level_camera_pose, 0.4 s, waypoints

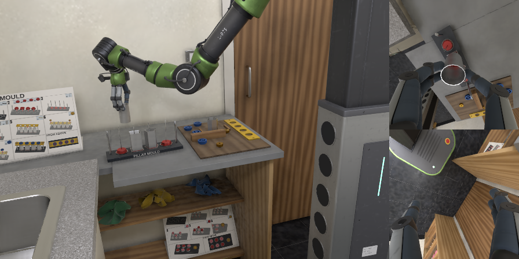R 558 480 1107, -20 95 23, -74 -30 60, 126, tips 0 -75 146, 12 74 147, -12 74 147. L -309 309 1230, 1 100 0, 22 0 97, 36, tips 0 27 145, 12 -26 146, -12 -27 146. Base. Camera 1384, -2 33 94, 100 6 0
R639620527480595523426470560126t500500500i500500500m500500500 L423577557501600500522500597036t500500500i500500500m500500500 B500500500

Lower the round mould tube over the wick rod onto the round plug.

R640620527479595523426469560126 L416577551500600500522500597022t500491498i500508498m500508498
